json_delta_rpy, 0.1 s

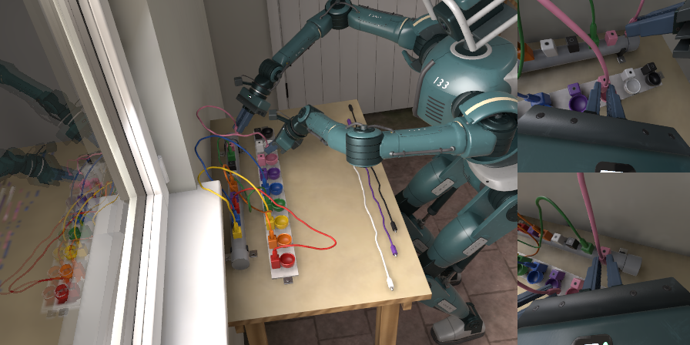R 664 -201 115, 61 35 -71, 50 -87 0, 12. L 574 -110 88, 60 -35 -71, -49 -87 1, 12. Base. Camera 601 1213 1182, 1 -74 -67, -99 9 -11

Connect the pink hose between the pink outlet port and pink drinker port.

{"right": {"position": {"x": 5.0, "y": 3.0, "z": -1.6}, "grip": 0.00}, "left": {"position": {"x": 4.1, "y": -3.3, "z": -2.1}, "grip": 0.00}}
